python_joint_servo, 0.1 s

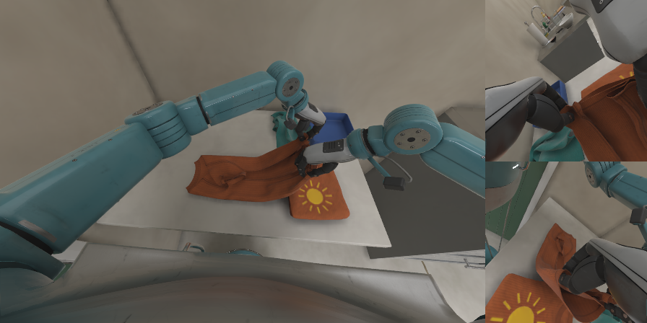R joints 53 60 -53 130 83 -65 -15, 357 -159 1008, 0 0 -100, 26 97 0, 0, tips 14 44 121, 17 57 125, 4 54 123. L joints 77 -6 -72 64 71 -62 -11, 491 -162 1010, 0 0 -100, -26 96 -1, 0, tips 15 -44 122, 16 -58 125, 5 -56 124. Torso joints 359. Base. Head 5 56. Camera 122 6 1403, 56 4 -83, 8 -100 0
right.servo_j([0.923, 1.053, -0.932, 2.261, 1.453, -1.138, -0.266])
right.gripper.move(0.000)
right.move_thumb(0.014, 0.044, 0.121)
right.move_index(0.017, 0.057, 0.125)
right.move_middle(0.004, 0.054, 0.123)
left.servo_j([1.339, -0.098, -1.259, 1.123, 1.244, -1.083, -0.189])
left.gripper.move(0.000)
left.move_thumb(0.015, -0.044, 0.122)
left.move_index(0.016, -0.058, 0.125)
left.move_middle(0.005, -0.056, 0.124)
torso.move(0.359)
base.move(0.000, 0.000, 0.000)
head.move(0.080, 0.980)

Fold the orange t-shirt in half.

right.servo_j([0.959, 0.994, -0.942, 2.273, 1.423, -1.175, -0.194])
right.move_thumb(0.018, 0.066, 0.111)
right.move_index(0.020, 0.037, 0.116)
right.move_middle(0.005, 0.049, 0.121)
left.servo_j([1.379, -0.026, -1.305, 1.201, 1.304, -1.070, -0.159])
left.move_thumb(0.019, -0.067, 0.111)
left.move_index(0.019, -0.038, 0.116)
left.move_middle(0.005, -0.048, 0.120)
head.move(0.079, 0.980)
